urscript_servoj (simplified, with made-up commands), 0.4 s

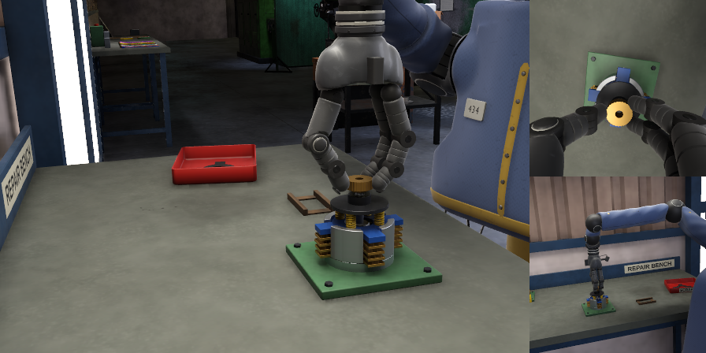R joints 124 -6 -101 79 -82 35 4, 703 273 128, 1 0 -100, -99 17 -1, 24, tips 0 -24 176, 15 22 177, -15 23 177. Torso joints 466. Base. Camera 1172 902 347, -45 -85 -27, -88 48 -4
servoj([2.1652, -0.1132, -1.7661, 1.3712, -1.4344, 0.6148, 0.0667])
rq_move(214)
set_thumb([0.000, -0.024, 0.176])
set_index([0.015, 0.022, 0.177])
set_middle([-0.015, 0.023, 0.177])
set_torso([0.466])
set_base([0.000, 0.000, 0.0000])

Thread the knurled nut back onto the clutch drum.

servoj([2.1422, -0.1104, -1.7377, 1.3662, -1.4709, 0.5907, 0.8446])
rq_move(239)
set_thumb([0.000, -0.008, 0.170])
set_index([0.015, 0.010, 0.174])
set_middle([-0.015, 0.009, 0.174])
set_torso([0.467])
set_base([0.000, 0.000, -0.0001])
